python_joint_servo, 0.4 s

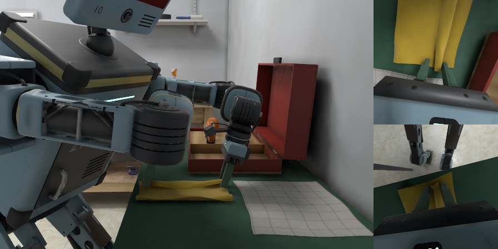R joints 115 -7 -94 113 -83 88 96, 218 77 825, -24 -10 -97, -40 91 1, 30. L joints 111 45 -86 114 97 -88 -87, 416 163 820, -23 -11 -97, -40 91 -1, 30. Torso joints 340. Base. Camera 654 -649 1150, -39 90 -19, 92 40 0
right.servo_j([1.999, -0.123, -1.639, 1.979, -1.443, 1.536, 1.684])
right.gripper.move(0.030)
left.servo_j([1.942, 0.778, -1.507, 1.998, 1.689, -1.542, -1.515])
left.gripper.move(0.030)
torso.move(0.340)
base.move(0.000, 0.000, 0.000)

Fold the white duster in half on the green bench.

right.servo_j([1.992, -0.121, -1.630, 1.982, -1.450, 1.522, 1.680])
left.servo_j([1.970, 0.777, -1.534, 1.995, 1.703, -1.552, -1.511])
torso.move(0.339)
